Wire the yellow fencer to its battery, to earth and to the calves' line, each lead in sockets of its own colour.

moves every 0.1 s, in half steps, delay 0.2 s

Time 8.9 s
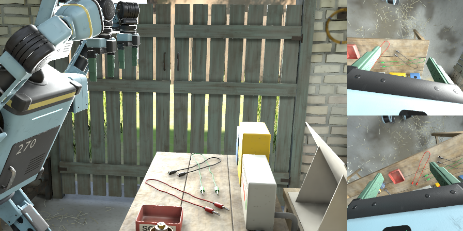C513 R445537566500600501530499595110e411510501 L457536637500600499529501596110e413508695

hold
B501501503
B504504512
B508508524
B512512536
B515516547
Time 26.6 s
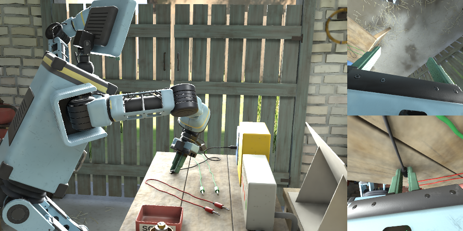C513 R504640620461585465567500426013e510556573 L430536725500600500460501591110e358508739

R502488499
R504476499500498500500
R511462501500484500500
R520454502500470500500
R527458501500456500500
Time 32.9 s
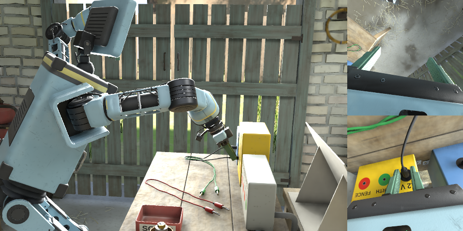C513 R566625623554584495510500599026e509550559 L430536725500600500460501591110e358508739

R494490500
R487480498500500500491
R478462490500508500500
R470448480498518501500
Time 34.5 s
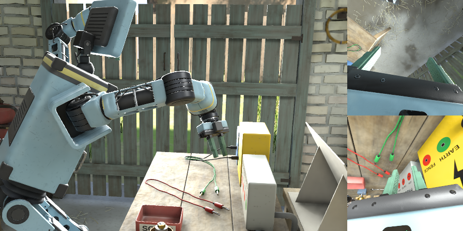C513 R547614592523585452590500544031e506543551 L430536725500600500460501591110e358508739

R482548457500544500500
R488556463500532500500
R492548475500516500500
R497534490500506500500
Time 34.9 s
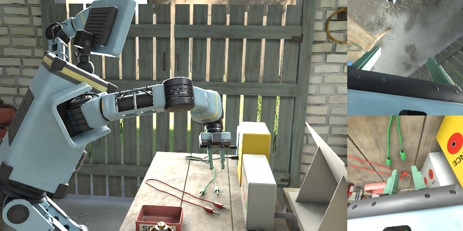C513 R542625580501585447600500503031e506550546 L430536725500600500460501591110e358508739

R499518498
R500506500
hold
hold
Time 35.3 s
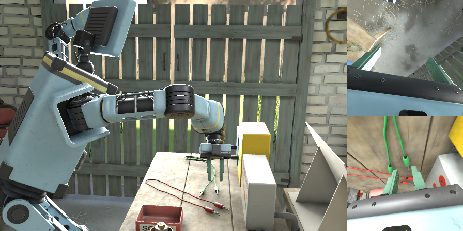C513 R542631577498585447600500497031e507552546 L430536725500600499460501591110e358508739

R509514498500498500500
R516528494
R513532494500498500500
R506530498e502528496
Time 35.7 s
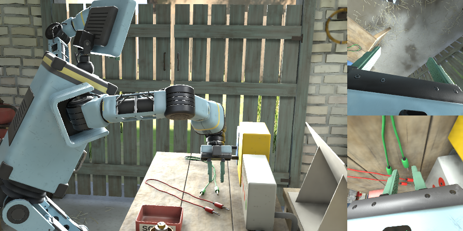C513 R543633577499585447600500498031e507553546 L430536725500600500460501591110e358508739

R503524500e501530492
R502514499500500500469e500512497
hold
R498502501
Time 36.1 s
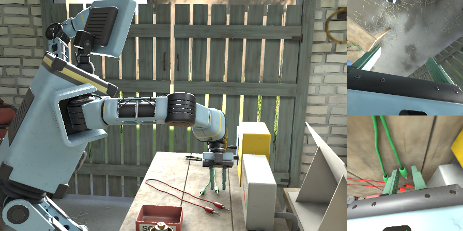C513 R544639576499585447600500499030e508559546 L430536725500600500460501591110e358508739

hold
R500498500
R500488500
R501472504502498499500
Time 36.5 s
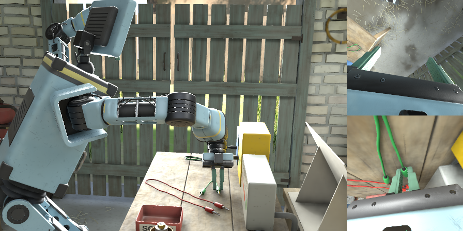C513 R544639576499585447600500499014e508559547 L430536725500600500460501591110e358508739

R500456513502484499500
R500446521500468500500
R500448531498454501500
R501458538498444501500
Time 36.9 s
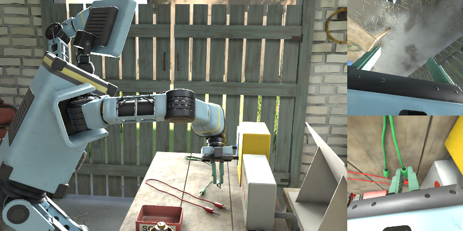C513 R544630579506585448599500511014e507554545 L430536725500600500460501591110e358508739

R502468546500440500500
R503474550500440500500
R504482554500440500500
R502488556501440502500e497480505
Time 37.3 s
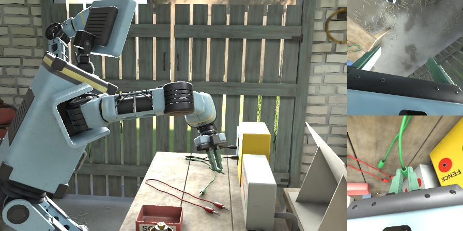C513 R545623587525585453588500548014e506550545 L430536725500600500460501591110e358508739

R504492557501440502500
R504496557502440499500
R505504553502440499500
R510506549501440502500
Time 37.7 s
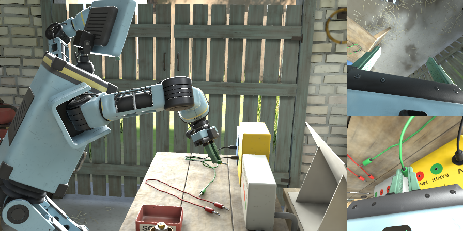C513 R545621600543585470557501582014e505546546 L430536725500600500460501591110e358508739

R515512545501448502500
R518516537502458499500
R521518524502474499500
R520518512
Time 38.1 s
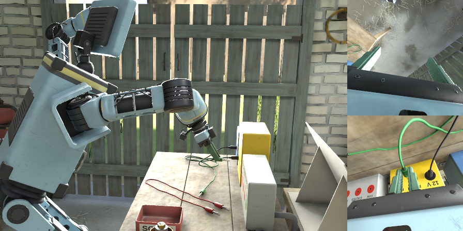C513 R548623610552585490518500598014e505547545 L430536725500600500460501591110e358508739

R512512505
R504504502500500500500
hold
hold
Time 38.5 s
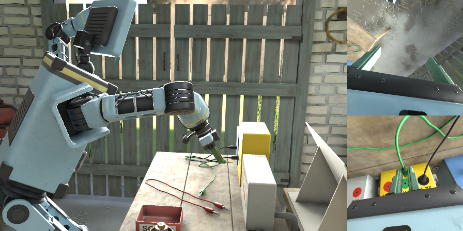C513 R551626613553585495510500599014e506550546 L430536725500600500460501591110e358508739

R500498494
R504496489499500498500
R507496484
R511496483500500497500e494492487
R518496487
